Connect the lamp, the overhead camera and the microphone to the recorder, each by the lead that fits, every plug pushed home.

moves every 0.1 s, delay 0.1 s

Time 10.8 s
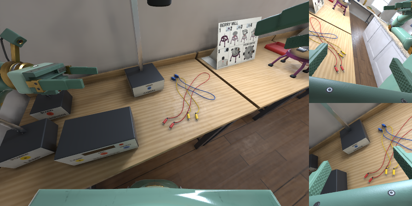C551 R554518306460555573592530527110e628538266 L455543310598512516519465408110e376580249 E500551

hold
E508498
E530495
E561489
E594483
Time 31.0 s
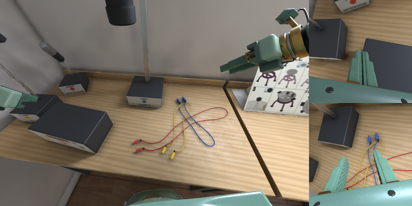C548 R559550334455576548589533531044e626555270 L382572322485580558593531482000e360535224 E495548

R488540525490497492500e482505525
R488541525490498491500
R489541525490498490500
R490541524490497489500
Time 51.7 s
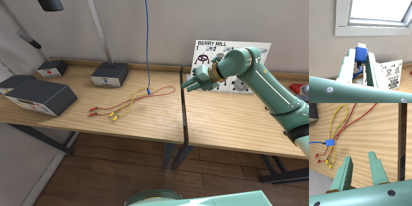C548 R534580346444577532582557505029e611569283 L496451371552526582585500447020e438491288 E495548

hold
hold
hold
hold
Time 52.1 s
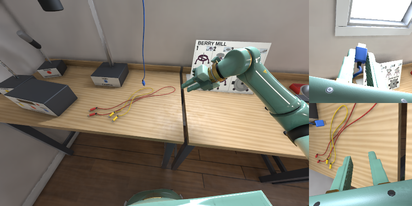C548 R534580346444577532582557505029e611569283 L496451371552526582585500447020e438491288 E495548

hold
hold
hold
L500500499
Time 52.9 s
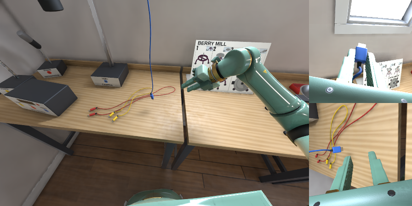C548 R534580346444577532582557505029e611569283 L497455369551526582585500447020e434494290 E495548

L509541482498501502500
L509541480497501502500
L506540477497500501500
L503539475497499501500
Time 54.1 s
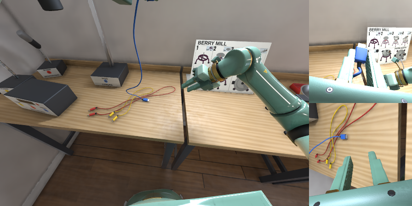C548 R534580346444577532582557505029e611569283 L496504340545537581588500452020e406516293 E495548

L471535501496497502500e477523492
L471534506496497502500e474521489
L471533509496498502500e477521488
L472532511497498502500
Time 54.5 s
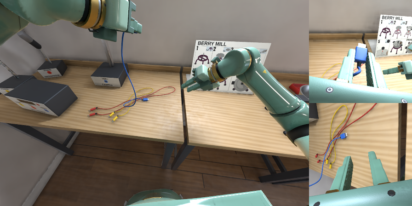C548 R534580346444577532582557505029e611569283 L484520340540543581590500456020e395525289 E495548

L473532514498497501500
L474533516498497501500
L475533517497497501500
L475533518497497501500
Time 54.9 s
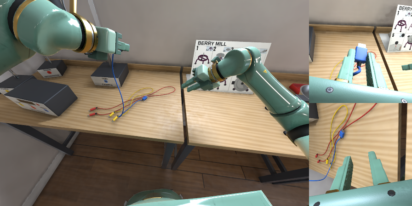C548 R534580346444577532582557505029e611569283 L472535346536547581591500459020e387536284 E495548

L476533518498497501500
L477533519498497501500
L476533519498496501500
L476533519498496501500
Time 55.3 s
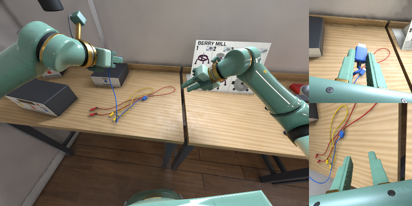C548 R534580346444577532582557505029e611569283 L461550355532551580593500463020e382545279 E495548

L476532518498496501500
L475532517498495500500
L474532516498494500500
L473532515498494501500
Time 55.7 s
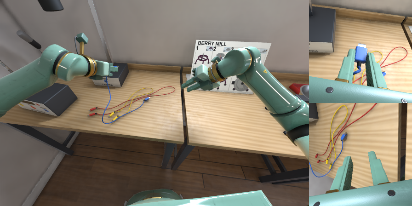C548 R534580346444577532582557505029e611569283 L450565363526554580595500469020e380552275 E495548

L471531515498494501500
L471531515499494500500
L470530514499495500500e497508493
L469529514499495500500
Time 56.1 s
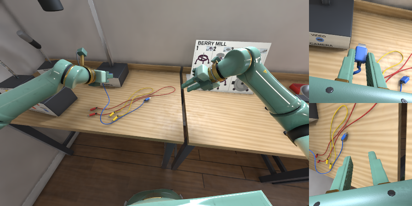C548 R534580346444577532582557505029e611569283 L438579370519556580597500477020e379557272 E495548

L468527515500495500500
L468527515500496501500
L469526516500496500500
L471526518500497500500
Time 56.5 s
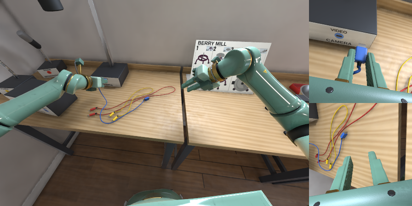C548 R534580346444577532582557505029e611569283 L424592376513558581599500484020e379561270 E495548

L478525520500498500500
L486523520
L495518517501499500500
L500512513
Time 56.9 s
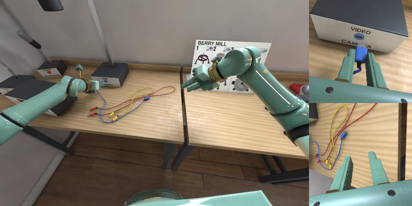C548 R534580346445577532582557505029e611569283 L414604385511558581599500487020e383565273 E495548

L502506507
L501501502
hold
hold
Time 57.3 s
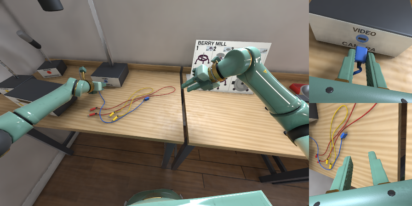C548 R534580346444577532582557505029e611569283 L414608388510557581599500487020e387567275 E495548

hold
hold
L500500500500500501500
L500500502499500501500
L501500505
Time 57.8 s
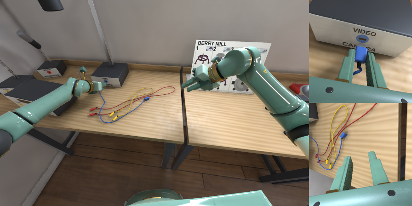C548 R534580346444577532582557505029e611569283 L414608389510558581599501487020e387567275 E495548

L501499506
L500499504
hold
hold
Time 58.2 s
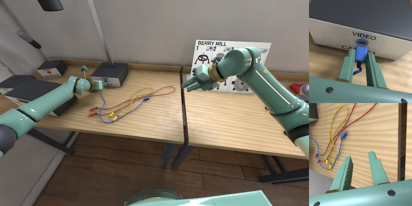C548 R534580346444577532582557505029e611569283 L414608391510558581599501487020e389566277 E495548

L500500502500499500500
L500500504
L501499506
L501499508
L501499510
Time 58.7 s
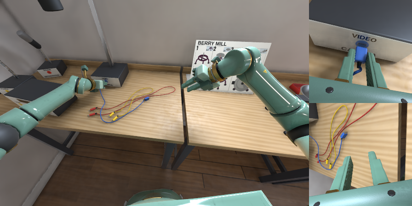C548 R534580346444577532582557505029e611569283 L414608392509558581599501488020e390566279 E495548

L501499512
hold
hold
L500499504
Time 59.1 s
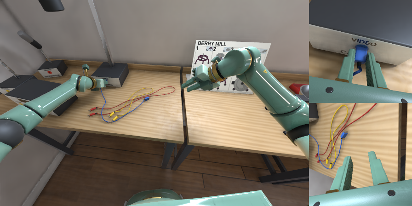C548 R534580346444577532582557505029e611569283 L415608395509559580599500488020e392565282 E495548

L500499501
hold
hold
hold
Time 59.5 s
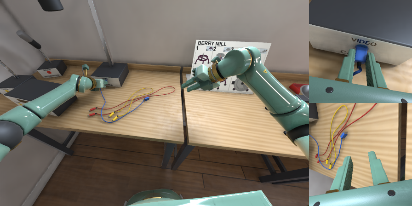C548 R534580346444577532582557505029e611569283 L414608394509559580599501488020e392566280 E495548

hold
L500499502501500500516
hold
hold
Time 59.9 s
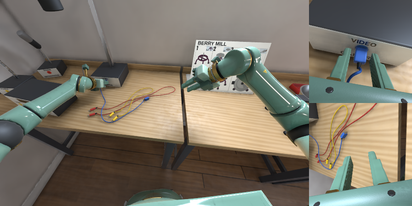C548 R534580346444577532582557505029e611569283 L414608395509558581599501488036e392566280 E495548

L500499499
L500498497
L499494491
L499488484
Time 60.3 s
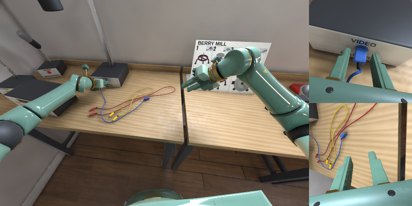C548 R534580346444577532582557505029e611569283 L414608394509558581599501488036e392566280 E495548

L498483476e477492482
L497480472
L498476474
L500473477500501500500
